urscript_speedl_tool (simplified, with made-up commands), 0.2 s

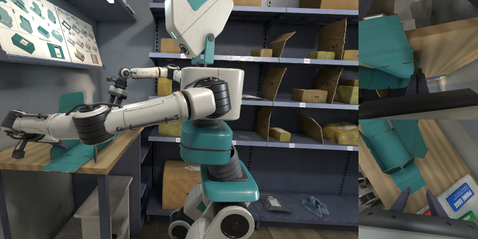R -388 236 1097, -30 94 -18, -73 -11 68, 55. L -473 303 779, 2 58 82, -100 -2 4, 3. Base. Camera 339, 1 21 98, 100 -4 0

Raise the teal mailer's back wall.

right: speedl(in_tool([-0.127, 0.127, 0.073, 0.30, -0.19, -0.87]), a=5)
right: rq_move(145)
left: speedl(in_tool([0.000, 0.000, 0.000, 0.00, 0.00, 0.00]), a=5)
left: rq_move(255)
set_base([0.000, 0.000, 0.00])
